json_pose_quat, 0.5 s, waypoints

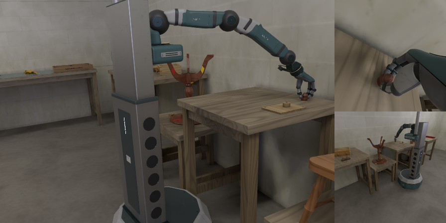R 722 -365 826, 0 0 -100, 87 -50 0, 21, tips 15 27 124, 25 62 126, 7 64 126. Base. Camera -637 -1131 1154, 52 81 -26, 83 -55 -6
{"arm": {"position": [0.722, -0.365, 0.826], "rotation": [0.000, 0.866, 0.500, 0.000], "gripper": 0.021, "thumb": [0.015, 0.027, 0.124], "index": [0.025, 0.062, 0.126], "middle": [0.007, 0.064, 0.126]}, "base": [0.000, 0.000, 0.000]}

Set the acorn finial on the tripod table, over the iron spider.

{"arm": {"position": [0.722, -0.365, 0.832], "rotation": [0.000, 0.866, 0.501, 0.000], "gripper": 0.005, "thumb": [0.016, 0.035, 0.123], "index": [0.024, 0.058, 0.125], "middle": [0.007, 0.060, 0.124]}, "base": [0.000, 0.000, -0.001]}
